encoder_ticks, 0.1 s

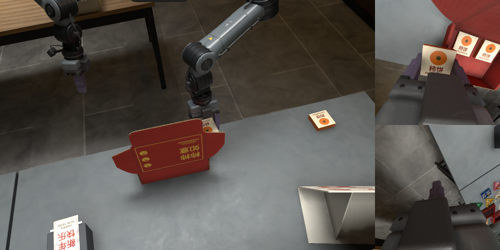R joints 113 40 -112 107 -72 0 66, 537 -210 1091, 28 -1 -96, 96 0 28, 0. L joints 91 33 -103 81 -74 -9 163, 594 236 972, 19 9 -98, 42 -91 0, 72. Torso joints 473. Base. Camera 1287 324 1861, -61 -14 -78, -12 99 -8
3336,2499,769,3265,1230,2046,2803,0,3079,2422,878,2973,1201,1944,3904,72,473,0,0,2048

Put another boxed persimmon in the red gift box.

3336,2500,770,3266,1230,2046,2803,0,3069,2338,891,2919,1193,1945,3907,64,474,0,0,2048
